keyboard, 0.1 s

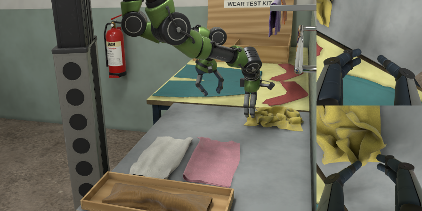R 340 557 1436, 0 100 0, -40 0 -92, 33, tips 0 -26 145, 12 25 147, -12 24 146. L 206 517 1605, 21 98 0, -98 21 -2, 36, tips 0 27 146, 12 -26 147, -12 -26 147. Base. Camera 1405, -2 34 94, 100 5 0

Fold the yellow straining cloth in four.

R> d1 f4 s1
